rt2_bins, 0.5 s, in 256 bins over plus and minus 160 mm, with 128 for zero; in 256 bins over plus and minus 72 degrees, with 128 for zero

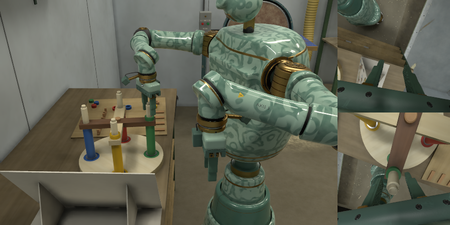R 384 -130 235, 0 0 -100, 20 -98 0, 49. L 378 372 294, -1 1 -100, 31 95 1, 44. Base. Camera 685 926 769, -30 -84 -45, -94 35 -2

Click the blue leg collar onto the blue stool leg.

0 126 80 167 128 128 131 141 128 128 128 128 128 128 152 128 128 128
